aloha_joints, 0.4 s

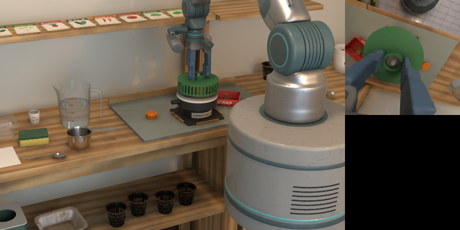R joints -14 52 88 0 40 -4, 636 148 165, 1 0 -100, -30 95 0, 45. Torso joints 326. Base. Camera -1252 515 867, 90 -14 -41, -15 -99 2
[-0.240, 0.900, 1.529, 0.001, 0.698, -0.070, 0.50, 0.326, 0.000, 0.000, 0.000]

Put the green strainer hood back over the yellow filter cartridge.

[-0.241, 0.916, 1.528, 0.000, 0.683, -0.068, 0.39, 0.326, 0.000, 0.000, 0.000]
